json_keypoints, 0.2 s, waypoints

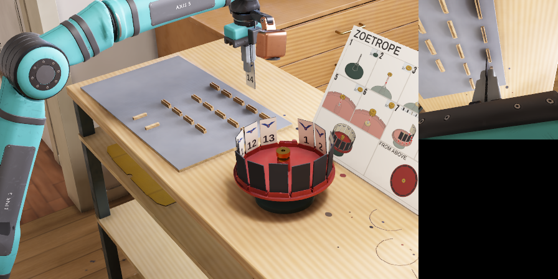R 850 159 139, 0 0 -100, 98 19 0, 1. Camera 178 -1332 888, 30 81 -51, 92 -39 -8
{"arm": {"points": [849.9, 158.8, 259.0, 839.2, 156.6, 139.0, 860.2, 160.5, 138.9]}}

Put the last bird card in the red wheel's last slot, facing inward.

{"arm": {"points": [845.6, 109.7, 300.6, 833.5, 108.8, 180.8, 852.9, 115.0, 180.5]}}
